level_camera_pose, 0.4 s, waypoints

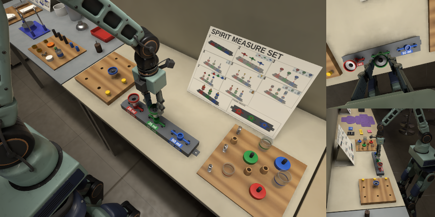R -73 610 491, 0 100 0, 75 0 -66, 48. Base. Camera 1587, -5 78 62, 100 6 0
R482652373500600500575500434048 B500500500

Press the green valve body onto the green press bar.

R482660373501600500575499434038
